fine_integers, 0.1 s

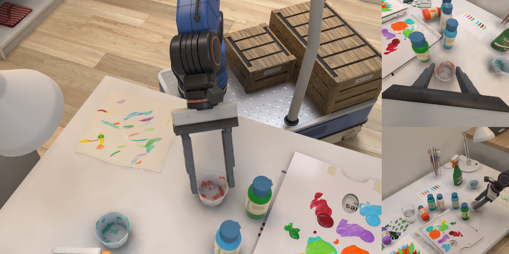R 569 653 49, 13 65 -75, 98 -20 1, 67. Camera 779 1050 791, -24 -58 -78, -92 38 0
56936,65335,4913,-19961,-16401,-7606,6688

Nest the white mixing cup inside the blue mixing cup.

57116,65369,5888,-19954,-16402,-7624,6401
